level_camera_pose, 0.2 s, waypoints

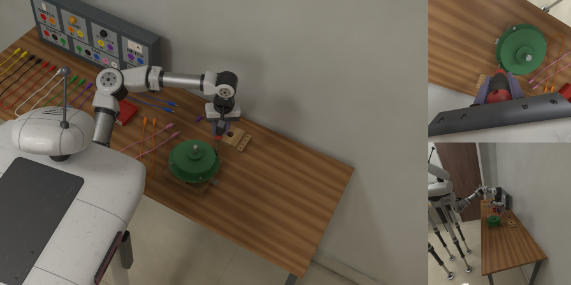R 129 1354 1132, 0 100 0, -99 0 -13, 32. Base. Camera 1569, 6 78 62, 100 -8 0
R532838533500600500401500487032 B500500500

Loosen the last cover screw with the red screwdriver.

R533837533501600500400501508000
